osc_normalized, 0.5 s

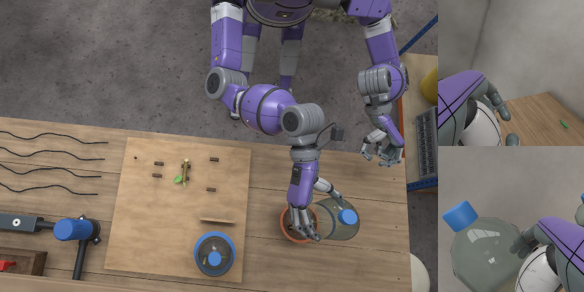R 724 77 1170, 54 72 -44, 80 -60 0, 80, tips 15 1 125, 21 95 126, 4 97 126, -13 94 122. L 557 248 1032, 77 -28 -57, -34 -94 0, 10, tips 17 -29 106, 18 -64 108, 6 -44 74, -10 -40 66. Base. Camera 772 -166 1859, -26 -1 -97, -10 100 1

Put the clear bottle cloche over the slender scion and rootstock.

[-0.001, 0.001, -0.424, -0.003, 0.033, 0.000, -0.35, 0.000, 0.000, 0.000, 0.000, 0.002, -0.006, 0.000, 0.000, 0.000, 0.000, 0.000, 0.000, 0.000, 0.000, 0.000, 0.000, 0.000, 0.000, 0.79, 0.000, 0.000, 0.000, 0.000, 0.000, 0.000, 0.000, 0.000, 0.000, 0.000, 0.000, 0.000, 0.000, 0.000, 0.000]
